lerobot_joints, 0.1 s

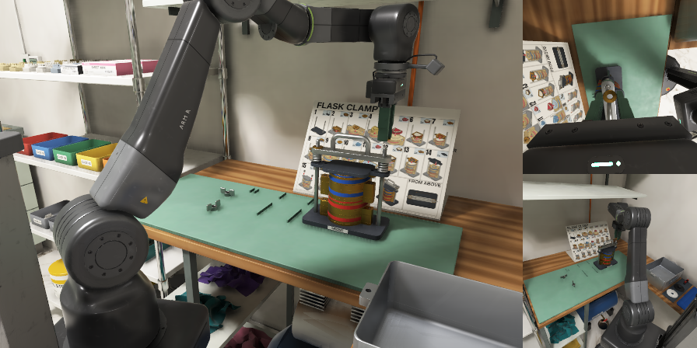R joints 42 40 50 0 90 66, 456 -452 250, 0 0 -100, -95 32 1, 25. Torso joints 482. Base. Camera -401 -358 448, 92 20 -33, 20 -98 -2
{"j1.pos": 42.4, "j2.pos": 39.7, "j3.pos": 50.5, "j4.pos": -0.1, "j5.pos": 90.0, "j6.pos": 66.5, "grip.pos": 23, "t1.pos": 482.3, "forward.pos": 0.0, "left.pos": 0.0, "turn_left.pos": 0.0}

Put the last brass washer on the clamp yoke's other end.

{"j1.pos": 42.3, "j2.pos": 40.6, "j3.pos": 50.8, "j4.pos": -0.1, "j5.pos": 88.7, "j6.pos": 66.6, "grip.pos": 0, "t1.pos": 482.3, "forward.pos": 0.0, "left.pos": 0.0, "turn_left.pos": 0.0}
